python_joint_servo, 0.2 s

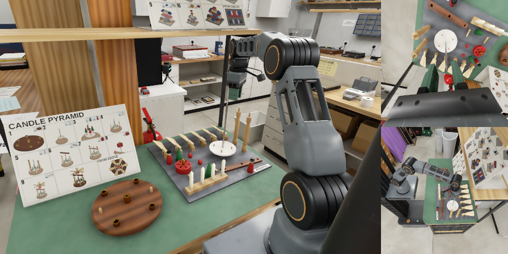R joints 20 35 64 0 80 -52, 575 -186 315, 0 0 -100, -54 84 0, 30. Torso joints 586. Base. Camera -103 389 622, 78 -42 -47, -47 -88 2
arm.servo_j([0.345, 0.617, 1.125, -0.004, 1.403, -0.915])
arm.gripper.move(0.030)
torso.move(0.586)
base.move(0.000, 0.000, 0.000)

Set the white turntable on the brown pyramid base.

arm.servo_j([0.316, 0.688, 1.046, 0.000, 1.406, -0.886])
